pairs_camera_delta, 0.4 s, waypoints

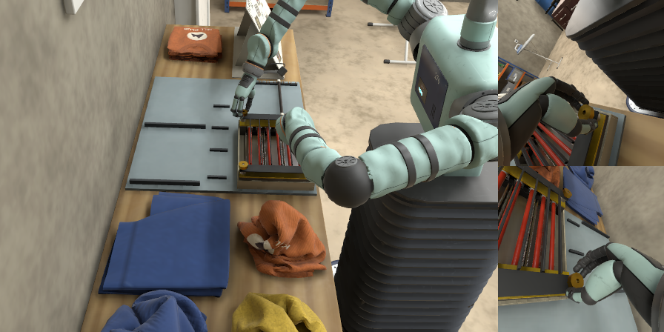R -17 -162 1473, -6 75 66, -59 51 -62, 25, tips 11 19 104, 20 57 105, 4 56 105. L 166 -1 1300, -5 76 65, -59 50 -63, 26, tips 15 -20 104, 20 -58 106, 5 -59 105. Base. Camera 927, 5 -75 -66

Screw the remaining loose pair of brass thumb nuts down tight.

R: position x=+1 y=-2 z=+3 rotation rx=+2.0 ry=-33.6 rz=-30.0 grip=-2 thumb thumb_x=+1 thumb_y=-2 thumb_z=+1 index index_x=+0 index_y=-3 index_z=+1 middle middle_x=+1 middle_y=-4 middle_z=+1 | L: position x=+2 y=+0 z=+1 rotation rx=+2.1 ry=-33.4 rz=-29.2 grip=-10 thumb thumb_x=-2 thumb_y=-5 thumb_z=+0 index index_x=+0 index_y=+7 index_z=-1 middle middle_x=+1 middle_y=+5 middle_z=+0 | base forward=+0 left=+0 turn_left=+0.0
